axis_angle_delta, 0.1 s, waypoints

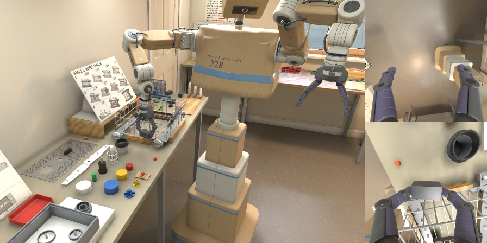R 368 -307 100, 1 0 -100, -11 -99 -1, 54, tips 0 -35 146, 0 36 146. L 369 421 397, 0 0 -100, 0 -100 0, 126, tips 0 75 146, 0 -74 147. Base. Camera 1328 375 725, -81 -40 -43, -46 89 3

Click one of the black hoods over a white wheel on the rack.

right position: -1.9 1.0 0.9; rotation: 0.04 0.09 1.00 5.9; gripper: 3.9; thumb: 0.0 3.2 -1.1; index: 0.0 -4.6 -1.9
left position: 0.0 0.0 0.0; rotation: 0.10 -0.99 -0.13 0.1
base: 0.0 0.0 0.0
